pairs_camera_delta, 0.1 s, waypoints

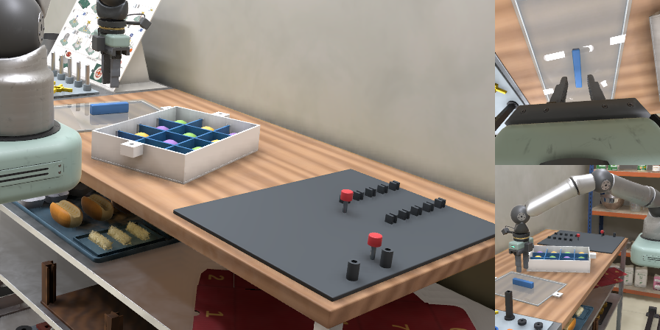R -343 -211 1858, -8 95 31, 57 30 -76, 38. Base. Camera 499, 8 -95 -31

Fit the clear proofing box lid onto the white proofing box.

position x=-1 y=+9 z=+2 rotation rx=+0.3 ry=+0.4 rz=-0.1 | base forward=+0 left=+0 turn_left=+0.0
